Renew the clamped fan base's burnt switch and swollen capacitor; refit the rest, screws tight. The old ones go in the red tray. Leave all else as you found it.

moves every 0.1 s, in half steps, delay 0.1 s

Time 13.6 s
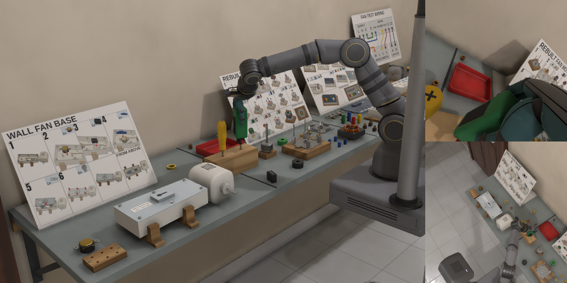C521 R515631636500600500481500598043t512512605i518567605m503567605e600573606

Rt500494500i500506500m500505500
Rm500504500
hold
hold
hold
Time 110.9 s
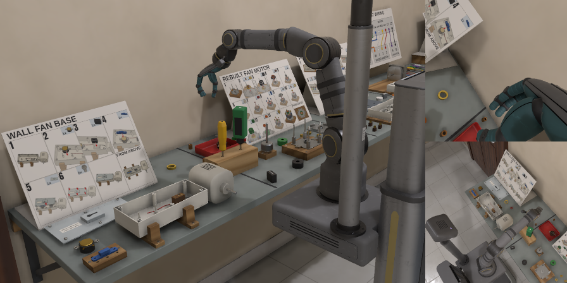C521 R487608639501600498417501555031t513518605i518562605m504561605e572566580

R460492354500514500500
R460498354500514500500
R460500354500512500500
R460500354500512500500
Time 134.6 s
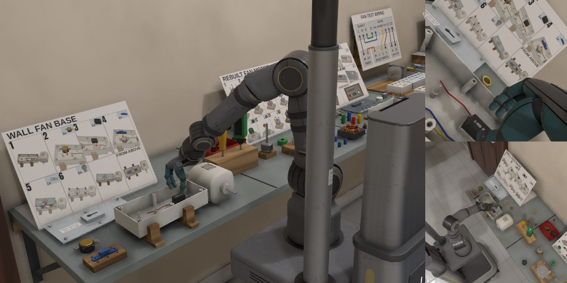C521 R464652556497600502433497574040t513513605i518566606m503566606e543562509

R500428500
R501440501
R501460501
hold
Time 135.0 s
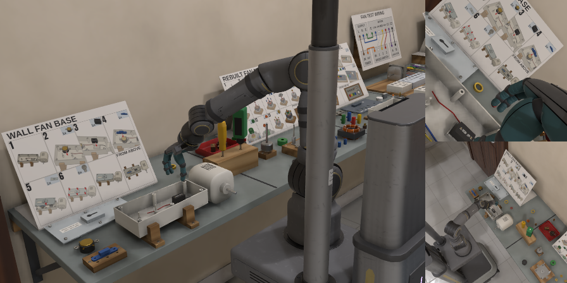C521 R464642556497600502433497574050t512508605i518570606m504570605e551562514

hold
R499498501
hold
hold
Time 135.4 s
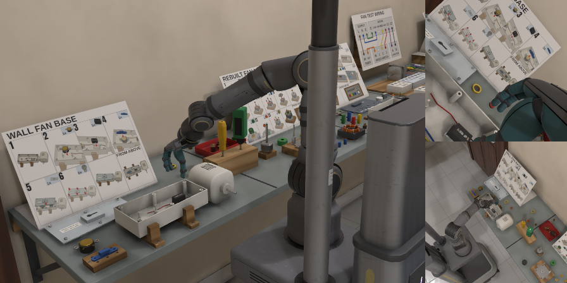C521 R464641556498600502433497574050t512508605i518570606m504570605e552562514

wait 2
R499496501499500501500
R493490502
R487480502497502506500e506500511
R480470503497502509500e507502515
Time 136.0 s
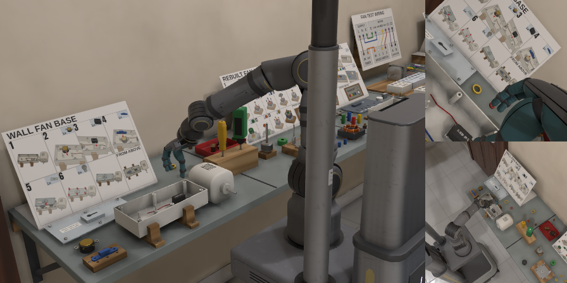C521 R463640556497600502433497574050t512508605i518570606m504570605e552562514

R473462502495504511500e509502520
R469454504492504514500e508504521
R463450504490506516500e506504525
R459446505488506519500e505506532
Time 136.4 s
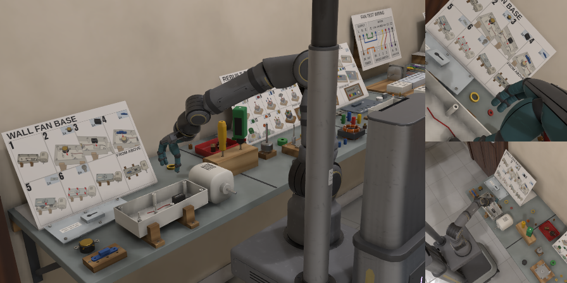C521 R459634556491600499435495576050t512508605i518570606m504570605e553562517

R456446505485506519500e501508537
R453448505483508517500e495510543
R451452505479508516500e488512547
R448460505478510515500e480514550
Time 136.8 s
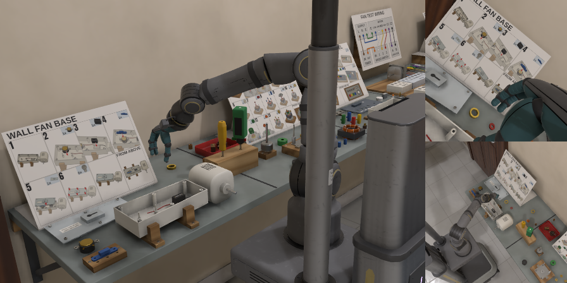C521 R452626557481598492438495578050t512508605i518570606m504570605e552564524

R445470506475510512500
R442484506475510506500
R441500504475510503500e447524547
R438516501474510498500e436528541
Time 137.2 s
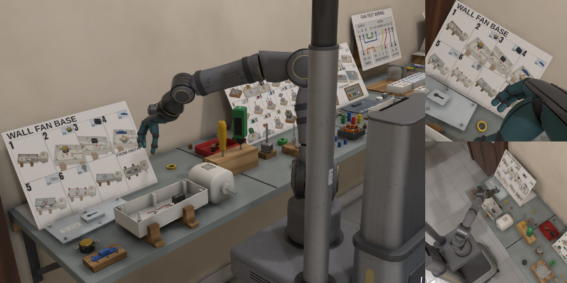C521 R443621557475595480443502582050t512508605i518570606m504570605e547567532

R435532496476510493500e424530533
R432546487480510489500e416532525
R430556480484508485500e408534512
R430566472490508482500e402534498
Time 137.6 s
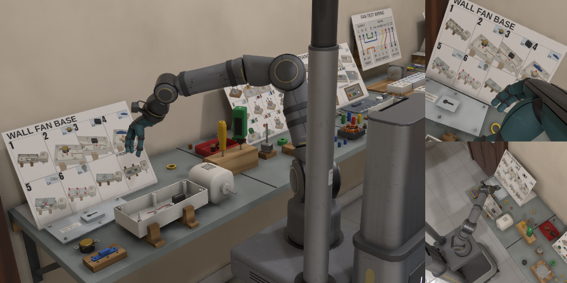C521 R433626556477592469447515584050t512508605i518570606m504570605e535572536

R433570463494508480500e399536484
R435572455499506477500e400538471
R439568448505504477500e404538458
R443562441511502480500e408538446
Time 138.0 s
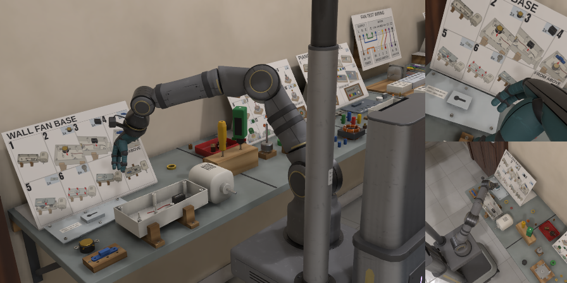C521 R423637550487593466453524585050t512508605i518570606m504570605e519578534

R446554435517502483500e416536434
R449544429519500485500e425536428
R453532425524498487500e433534422
R457522423524496490500e443532421
